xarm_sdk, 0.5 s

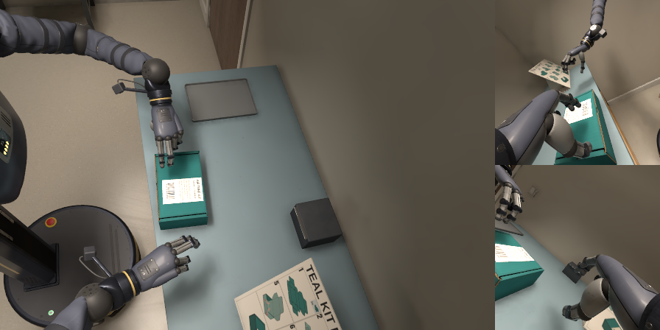R 445 -272 1002, 58 21 -79, 73 28 62, 70, tips 15 4 125, 24 89 126, 6 90 125, -10 40 66, -22 40 59. L 440 24 997, -8 -29 -95, -13 95 -28, 71, tips 14 -3 123, 25 -88 128, 5 -90 126, -10 -41 63, -22 -40 56. Camera 429 -512 1873, 24 45 -86, 96 -25 14
right.set_servo_cartesian([445.2, -272.0, 1002.1, 141.7, 0.2, 110.5])
right.set_gripper_position(620)
right.move_thumb(15.3, 4.3, 124.6)
right.move_index(23.7, 89.1, 125.8)
right.move_middle(6.3, 89.6, 124.9)
right.move_ring(-9.6, 40.4, 65.7)
right.move_little(-21.7, 39.6, 59.2)
left.set_servo_cartesian([439.6, 24.1, 996.6, -163.5, -6.5, -174.3])
left.set_gripper_position(627)
left.move_thumb(14.1, -2.9, 123.3)
left.move_index(24.7, -87.8, 127.6)
left.move_middle(5.1, -89.6, 125.9)
left.move_ring(-9.7, -40.7, 63.2)
left.move_little(-21.5, -39.7, 56.2)

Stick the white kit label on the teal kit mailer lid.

right.set_servo_cartesian([445.2, -272.4, 1001.8, 141.7, 0.2, 110.5])
right.set_gripper_position(616)
right.move_thumb(15.3, 4.4, 124.7)
right.move_index(23.7, 89.3, 125.8)
right.move_middle(6.2, 89.6, 124.9)
right.move_ring(-9.6, 40.3, 65.8)
right.move_little(-21.4, 39.6, 58.6)
left.set_servo_cartesian([448.7, 133.3, 1012.1, -160.5, -9.4, -160.7])
left.set_gripper_position(623)
left.move_thumb(15.3, -4.4, 124.6)
left.move_index(23.6, -89.5, 125.8)
left.move_middle(5.7, -90.2, 125.1)
left.move_ring(-9.7, -40.8, 66.3)
left.move_little(-21.5, -39.7, 58.2)
